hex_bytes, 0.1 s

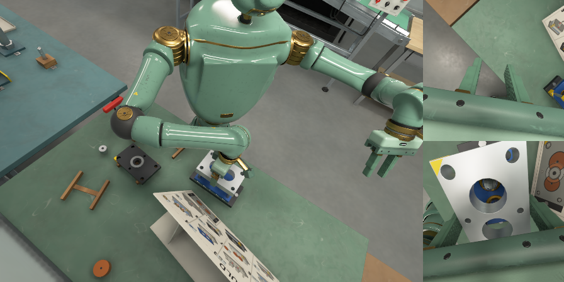R 133 683 322, 1 100 0, -55 1 -84, 96. L 541 487 258, 1 89 -46, -100 0 -2, 37. Base. Camera 798, 12 83 55, 99 -14 0

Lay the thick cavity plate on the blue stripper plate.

7FA7F881380080080038C800800800800800800A99800800800
